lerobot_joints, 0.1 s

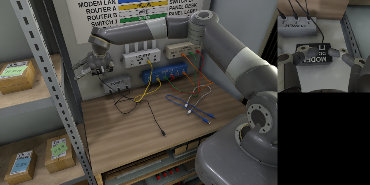R joints 25 73 80 83 -128 79 -34, 828 170 257, 58 -4 -81, 20 98 9, 21, tips 0 -24 157, 30 125 157, 0 21 160, -30 125 156. Torso joints 881. Base. Camera 2 438 711, 68 -44 -59, -56 -82 -4
{"j1.pos": 24.7, "j2.pos": 73.4, "j3.pos": 80.1, "j4.pos": 83.0, "j5.pos": -127.9, "j6.pos": 79.0, "j7.pos": -34.3, "grip.pos": 14, "thumb_x.pos": 0.0, "thumb_y.pos": -23.9, "thumb_z.pos": 157.4, "index_x.pos": 30.3, "index_y.pos": 124.6, "index_z.pos": 157.0, "middle_x.pos": 0.0, "middle_y.pos": 20.6, "middle_z.pos": 159.7, "ring_x.pos": -30.3, "ring_y.pos": 125.3, "ring_z.pos": 156.4, "t1.pos": 880.9, "forward.pos": 0.0, "left.pos": 0.0, "turn_left.pos": 0.0}

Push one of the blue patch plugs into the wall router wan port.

{"j1.pos": 27.2, "j2.pos": 69.8, "j3.pos": 81.2, "j4.pos": 89.5, "j5.pos": -127.7, "j6.pos": 84.1, "j7.pos": -28.7, "grip.pos": 14, "thumb_x.pos": 0.0, "thumb_y.pos": -23.7, "thumb_z.pos": 157.5, "index_x.pos": 30.3, "index_y.pos": 124.5, "index_z.pos": 157.1, "middle_x.pos": 0.0, "middle_y.pos": 20.7, "middle_z.pos": 159.7, "ring_x.pos": -30.3, "ring_y.pos": 125.2, "ring_z.pos": 156.5, "t1.pos": 881.1, "forward.pos": 0.0, "left.pos": 0.0, "turn_left.pos": 0.0}
